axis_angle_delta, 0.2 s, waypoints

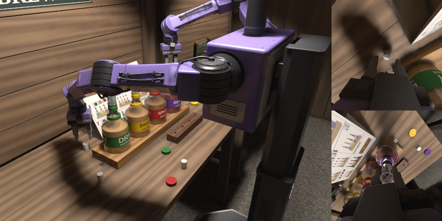R 507 -213 276, 1 0 -100, -63 -77 -1, 34. L 636 271 74, 0 0 -100, -71 -71 0, 47. Base. Camera -190 795 671, 52 -72 -46, -81 -58 -1

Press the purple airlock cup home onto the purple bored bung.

right position: 0.0 0.0 -1.8; rotation: 0.23 0.97 0.01 0.6; gripper: 0.0
left position: 0.2 0.0 -0.2; rotation: 0.20 0.98 0.00 0.2; gripper: 4.7
base: 0.0 0.0 0.0
